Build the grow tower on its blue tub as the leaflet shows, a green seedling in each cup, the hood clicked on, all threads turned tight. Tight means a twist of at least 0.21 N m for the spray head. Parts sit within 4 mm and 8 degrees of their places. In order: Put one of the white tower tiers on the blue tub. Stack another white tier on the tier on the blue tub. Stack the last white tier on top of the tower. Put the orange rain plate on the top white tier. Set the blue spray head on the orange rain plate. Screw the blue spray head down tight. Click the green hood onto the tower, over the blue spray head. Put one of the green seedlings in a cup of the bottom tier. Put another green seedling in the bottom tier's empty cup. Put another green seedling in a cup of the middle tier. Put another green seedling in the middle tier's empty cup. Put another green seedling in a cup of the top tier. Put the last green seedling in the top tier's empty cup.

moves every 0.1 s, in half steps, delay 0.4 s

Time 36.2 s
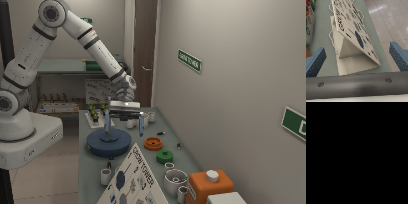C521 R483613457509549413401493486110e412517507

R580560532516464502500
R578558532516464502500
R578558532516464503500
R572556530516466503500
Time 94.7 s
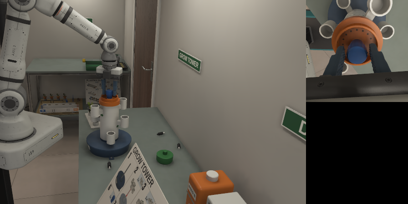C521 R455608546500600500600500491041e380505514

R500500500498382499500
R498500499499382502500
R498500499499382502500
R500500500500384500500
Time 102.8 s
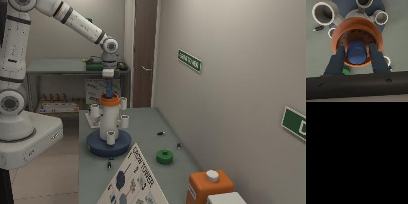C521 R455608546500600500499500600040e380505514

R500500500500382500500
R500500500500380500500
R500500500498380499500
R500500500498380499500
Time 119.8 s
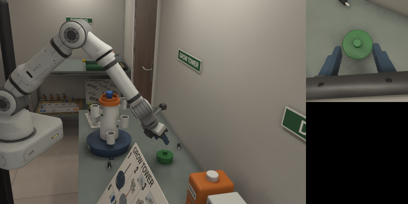C521 R520649517543581541569500428052e432533499

R517558519
R512542513
R507528509
R505512504
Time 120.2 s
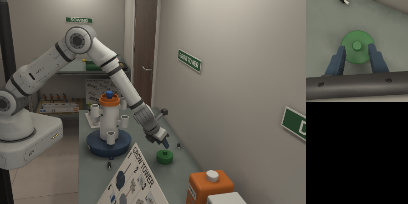C521 R523658519543581541569500428038e438539500

hold
hold
R500500500500500500472
hold
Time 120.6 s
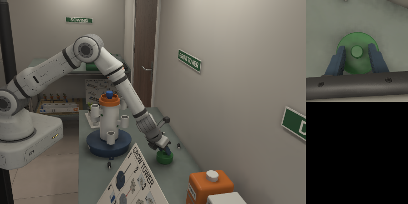C521 R526667522543581541569500428038e443546502

hold
hold
hold
hold
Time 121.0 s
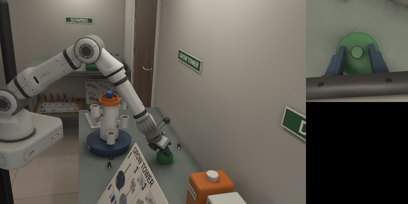C521 R526668522543581541569500428033e443547502

R498498499
R498484499
R498464499
R490440503500498500500
R477424505500496500500
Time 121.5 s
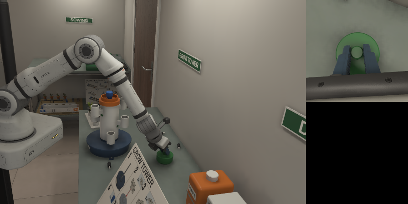C521 R526668522543581541569500428020e444547502

R459412509500492500500
R443408512500490500500
R436406514500488500500
R433408515499488502500
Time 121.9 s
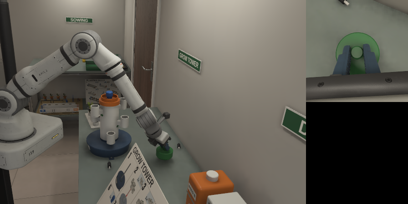C521 R524660523542581541570500428020e440542502

R434408513499488502500
R433408515500488500500
R433408515500488500500
R433408515500488500500
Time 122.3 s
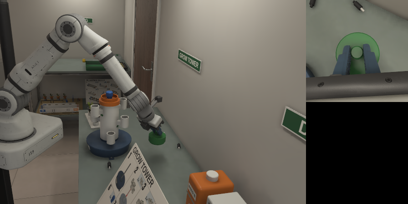C521 R514641525540580544574500433020e428528503

R431410514502488501500
R431410516502488501500
R429412515500488500500
R428414519500488500500
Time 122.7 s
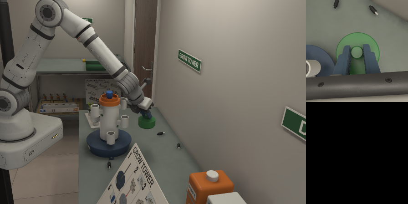C521 R500623528536581547579499439020e410516504

R422418522500488500500
R419424525500488500500
R417442530499488502500
R422462534499488502500
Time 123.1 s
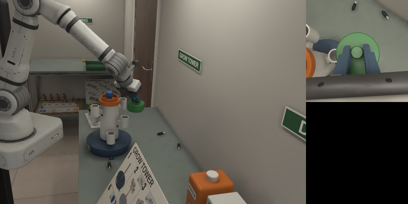C521 R486605531533580550584499446020e391508505

R439480529
R457492521502494501500
R480498510
hold
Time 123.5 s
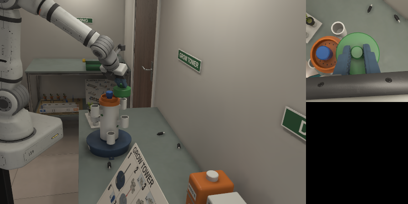C521 R470592536529581552588499452020e372503506

hold
R500498500
hold
R494500506
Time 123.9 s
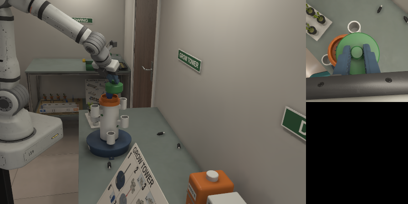C521 R463590540527580553590500456020e363503506

R485502518
R474508531
R467516539
R472528532
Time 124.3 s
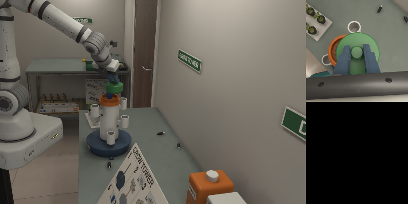C521 R463590540527580553590500456020e363503506

R485536518
R496538505
R500532500
R500524500
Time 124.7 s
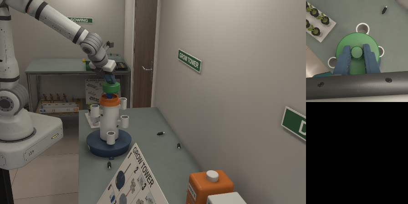C521 R458592545527580553590500455020e360503506

R498520499
R500520500
R500524500
R500526500499500502500
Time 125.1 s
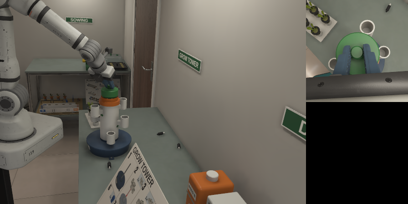C521 R456599547527580553590500456020e362503507

hold
hold
R500518500
R500510500
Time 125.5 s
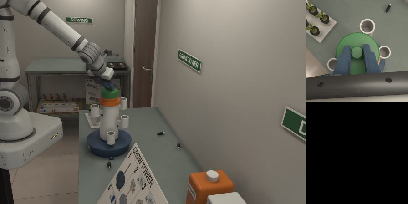C521 R456601547527579554589500455021e363503507

R500504500
R500498500
R500496500
hold
hold
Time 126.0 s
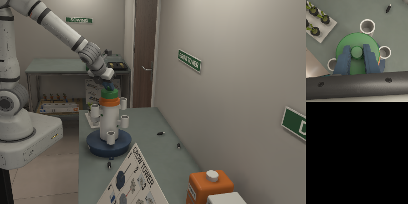C521 R456601547527579555589500455020e363503507

R500500500500500500500
hold
hold
hold
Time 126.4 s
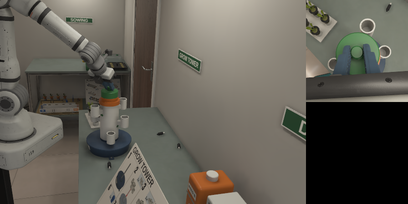C521 R456601547527580554589500455020e363503507

R500500500500500500513
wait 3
R497492497
R494476492
R486458497500496500500
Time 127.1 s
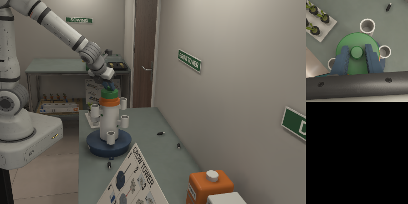C521 R456600547527580554589500455027e363503507

R474448527501492498500
R461460563501488498506
R454496590501484498500
R452534595501482498513
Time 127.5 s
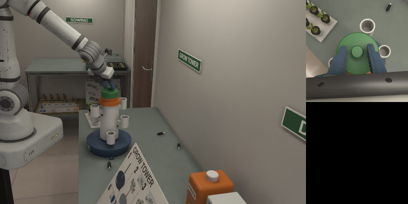C521 R456599547527580554589500455033e361503506

R455562592501484498500
R455576586500484500508
R454584582500484500500
R457590574499486502507
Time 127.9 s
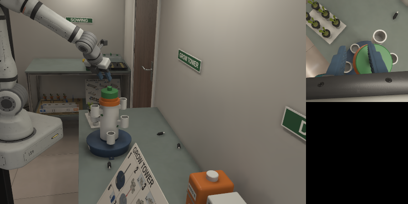C521 R449592557524580556593499462039e355503505

R460596566499486502500
R462602561497486503500
R468608556495488502500
R469608553495488502500
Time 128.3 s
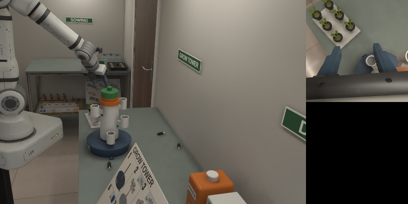C521 R440606575518580558596498473054e363503508

R471604547495490502500
R473590539495490502500
R481566529496494501500
R488540517496496499500
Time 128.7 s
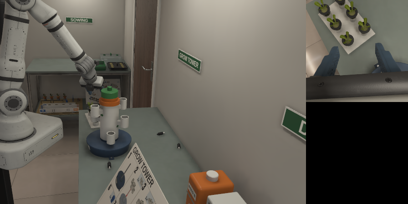C521 R433625587511581557598499482061e378505519

R494518506498498499500
hold
hold
hold
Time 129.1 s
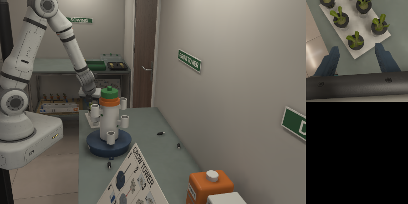C521 R427643596506584555599500488061e391512534

R501512504500500500496
R502528511
R503552520
R503564527
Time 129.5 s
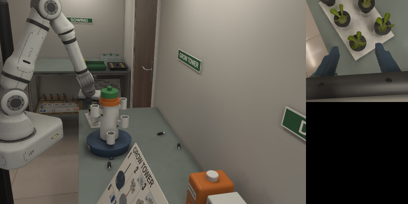C521 R427646596506584554599500489061e393513536

R503568527
R503558522
R501542515
R501528509
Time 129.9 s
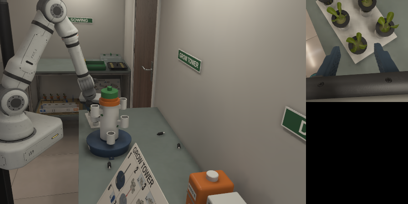C521 R427653599506584554599500489057e397516541

R501514504
hold
hold
hold
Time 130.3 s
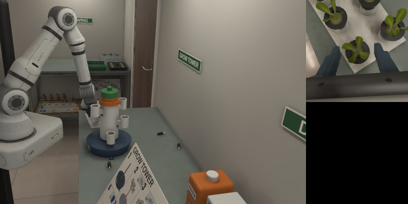C521 R427663603506584554599500489057e404525551

hold
R500500500500500500479
hold
hold
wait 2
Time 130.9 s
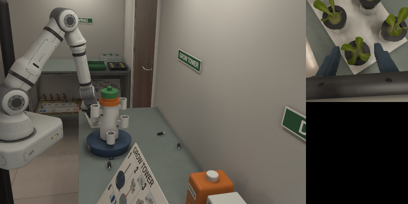C521 R428665603506584554599500489057e405526553

hold
R500496500
R500482500
R500464500
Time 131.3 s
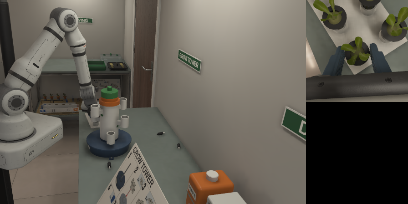C521 R428665604506584554599500489041e405526553

R499444496502500501500
R498428489
R496418469
R495414447
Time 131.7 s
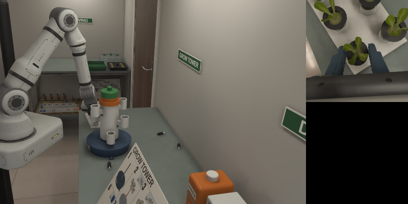C521 R428664604506584554599500489038e404525552

R496412433
R495412428502502501500
R494414426
R495416424
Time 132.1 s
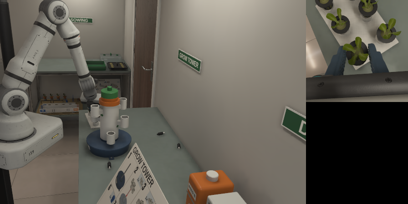C521 R427650601506584555599500489037e396516542

R500418422500502500500
R503420418
R507424413498504499500
R512428411
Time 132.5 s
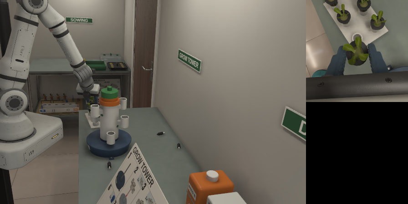C521 R426633587507583555599500488037e382506523

R517434409497504501500
R524438407497506501500
R529444404496506499500
R533450401496506499500
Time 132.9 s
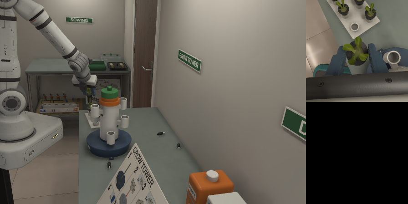C521 R427616571508583556599500486037e363503508

R541460402498506499500
R550472401498506499500
R559494404498506499500
R564514408498506499500
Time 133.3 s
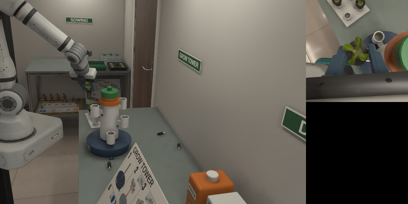C521 R430605555509583554599500483037e349504504

R563546424500506500500
R557572440500506500500
R547594462500506500500
R540604476500506500500
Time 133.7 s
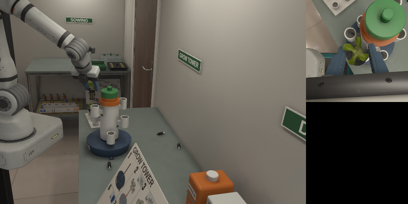C521 R440598533513584552598498478037e351503507

R532604488
R525594494500504500500
R518572498500504500500
R509548499
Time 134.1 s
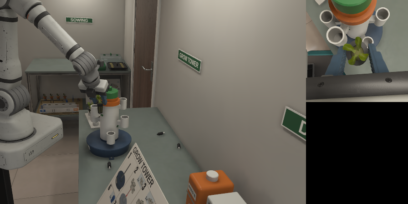C521 R451610520515584552597499474037e370503504

R503524499500502500500
hold
hold
R500498500
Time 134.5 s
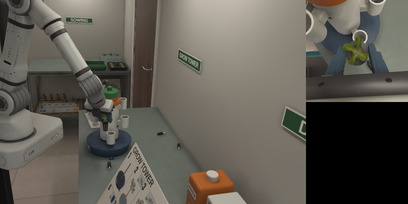C521 R456629518516584552596500471037e389507500

hold
hold
R505500515
R513502530
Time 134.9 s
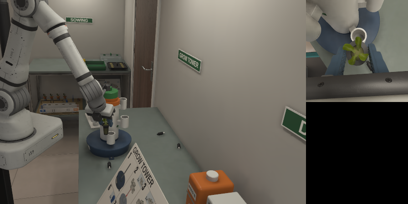C521 R456632518516584552596500471037e392508500

R520508547
R520516552
R514528539
R506540519
R502548505
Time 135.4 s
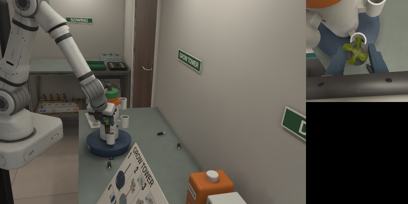C521 R458633522516584552596500471037e393508500

R500548500
R500540500
R500528500
R500514500
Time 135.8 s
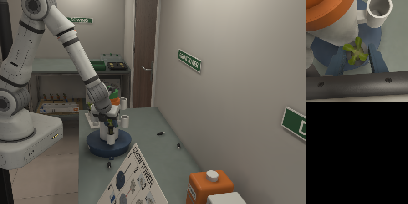C521 R460639528516584552596500471037e400511503

hold
hold
R498500499500500500518
hold
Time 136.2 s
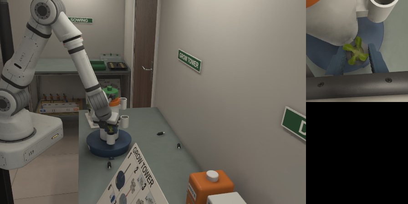C521 R461646528516584552596500471037e407514502

hold
hold
hold
hold
R501496498
